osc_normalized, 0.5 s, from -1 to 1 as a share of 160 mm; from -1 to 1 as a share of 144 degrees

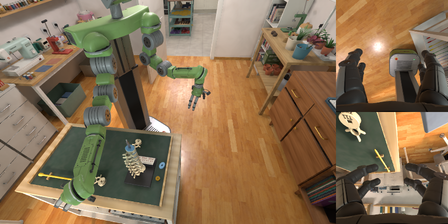R 351 -699 149, -60 -24 -76, 37 -93 -1, 54, tips 18 -35 134, 18 35 135, -18 35 135, -18 -35 135. L 469 195 94, 0 0 -100, 0 -100 0, 126, tips 18 74 147, 18 -74 147, -18 -74 147, -18 74 147. Base. Camera 863 -558 877, -47 51 -72, 77 63 -6

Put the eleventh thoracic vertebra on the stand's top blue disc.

[-0.116, 0.526, -0.428, -0.002, 0.001, -0.186, 0.14, 0.000, 0.000, 0.000, 0.000, 0.000, 0.000, 0.000, 0.000, 0.000, 0.000, 0.000, 0.000, 0.000, 0.000, 0.000, 0.000, 0.000, 0.000, -1.00, 0.000, 0.000, 0.000, 0.000, 0.000, 0.000, 0.000, 0.000, 0.000, 0.000, 0.000, 0.000, 0.000, 0.000, 0.000]
